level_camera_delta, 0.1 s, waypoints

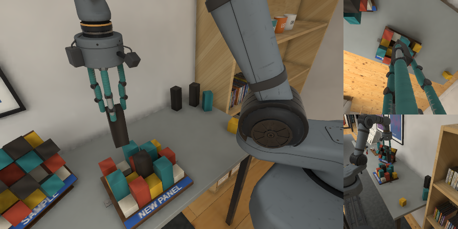R -181 270 423, -9 100 1, -26 -3 96, 51. Base. Camera 557, -3 57 82, 100 5 0

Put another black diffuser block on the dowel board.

R500496480499493500481 B500500500
